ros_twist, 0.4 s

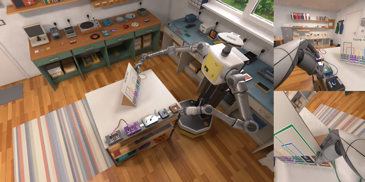R 746 -411 100, 19 89 -41, 78 -39 -49, 0, tips 19 44 121, 19 58 123, 7 47 71, -11 45 62. L 562 250 252, 38 -60 -71, -92 -15 -37, 14, tips 16 -29 122, 17 -73 124, 7 -47 80, -11 -44 71. Base. Camera 1108 791 1408, -17 -58 -79, -95 30 -2

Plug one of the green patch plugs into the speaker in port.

right_twist: {linear: {x: -0.039, y: 0.080, z: 0.000}, angular: {x: -0.01, y: 0.00, z: -0.19}}
right_gripper: {position: 0.000}
right_thumb: {thumb_x: -0.002, thumb_y: 0.001, thumb_z: 0.000}
right_index: {index_x: -0.002, index_y: 0.002, index_z: 0.003}
right_middle: {middle_x: 0.000, middle_y: 0.003, middle_z: -0.005}
right_ring: {ring_x: 0.000, ring_y: 0.003, ring_z: -0.002}
left_twist: {linear: {x: 0.000, y: 0.000, z: 0.000}, angular: {x: 0.00, y: 0.00, z: 0.00}}
left_gripper: {position: 0.014}
left_thumb: {thumb_x: 0.000, thumb_y: 0.000, thumb_z: 0.000}
left_index: {index_x: 0.000, index_y: 0.000, index_z: 0.000}
left_middle: {middle_x: 0.000, middle_y: 0.000, middle_z: 0.000}
left_ring: {ring_x: 0.000, ring_y: 0.000, ring_z: 0.000}
cmd_vel: {linear: {x: 0.000, y: 0.000}, angular: {z: 0.000}}
